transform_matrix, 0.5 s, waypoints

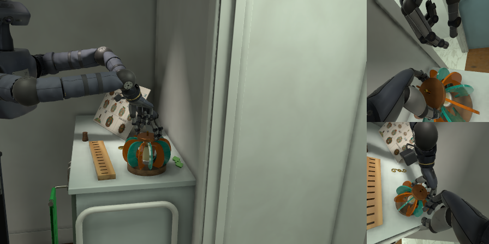R 660 -140 1181, 0 0 -100, 34 94 0, 12, tips 15 33 124, 24 61 126, 6 60 125, -10 41 66, -21 39 60. L 671 -12 1101, 2 1 -100, -93 36 -1, 82, tips 15 1 125, 24 -96 126, 6 -96 126, -10 -43 56, -22 -42 51. Base. Camera 961 -1422 1592, -9 95 -28, 99 11 5
right matrix: -0.941 0.340 0.004 0.660 0.340 0.941 0.001 -0.140 -0.003 0.002 -1.000 1.181; gripper: 0.012; thumb: 0.015 0.033 0.124; index: 0.024 0.061 0.126; middle: 0.006 0.060 0.125; ring: -0.010 0.041 0.066; little: -0.021 0.039 0.060
left matrix: -0.356 -0.934 0.020 0.671 -0.934 0.356 0.015 -0.012 -0.021 -0.013 -1.000 1.101; gripper: 0.082; thumb: 0.015 0.001 0.125; index: 0.024 -0.096 0.126; middle: 0.006 -0.096 0.126; ring: -0.010 -0.043 0.056; little: -0.022 -0.042 0.051
base: 0.000 0.000 0.000

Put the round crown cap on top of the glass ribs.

right gripper: 0.013; ring: -0.010 0.041 0.065
left matrix: -0.356 -0.934 0.020 0.672 -0.934 0.356 0.015 -0.012 -0.021 -0.013 -1.000 1.103; gripper: 0.096; thumb: 0.015 0.010 0.124; index: 0.023 -0.105 0.125; middle: 0.006 -0.106 0.126; ring: -0.010 -0.041 0.059; little: -0.022 -0.041 0.055
